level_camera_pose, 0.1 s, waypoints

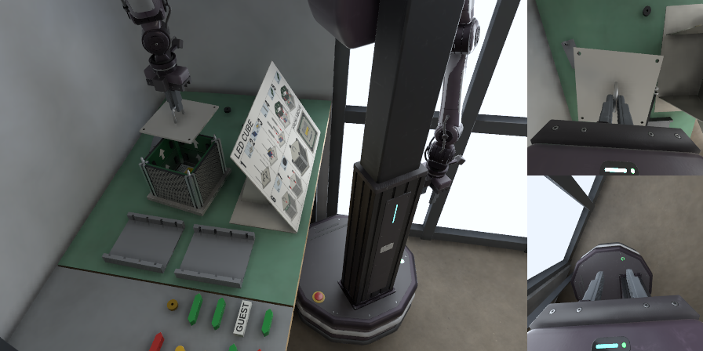R 491 1132 948, 0 100 0, 38 0 -93, 40. L -299 666 931, 0 100 0, 92 0 -38, 8. Base. Camera 1724, -6 72 69, 100 8 0
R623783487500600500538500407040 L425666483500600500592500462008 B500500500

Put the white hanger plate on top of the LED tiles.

L428667468501600500594499466000
